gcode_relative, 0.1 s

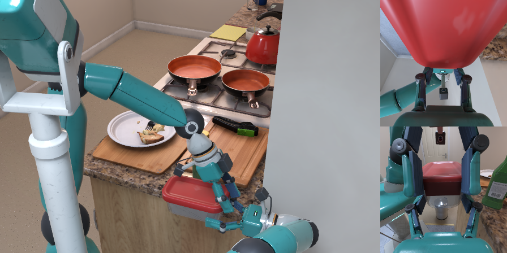R 428 176 119, -74 67 0, 67 74 0, 75. L 461 147 171, 36 -32 -88, 67 75 0, 48. Camera 56 -599 938, 31 78 -54, 93 -37 0

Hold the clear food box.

T1 G91 G1 X0.0 Y0.0 Z0.0 A0.0 B0.0 C0.0 S66.0
T2 G91 G1 X0.9 Y-1.1 Z5.0 A0.0 B0.0 C0.0 S38.4
